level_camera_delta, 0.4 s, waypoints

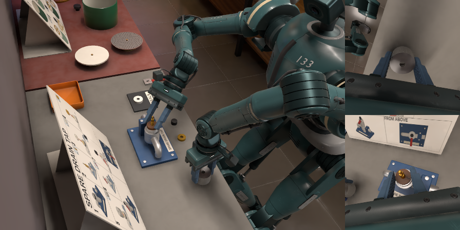R -12 832 848, -45 69 -57, -79 0 62, 33. L 144 903 709, 2 100 0, -82 1 -57, 48. Base. Camera 1715, 4 68 73, 100 -6 0

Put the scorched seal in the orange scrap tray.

R501466500500500500467 L500499500500501501490 B500499500
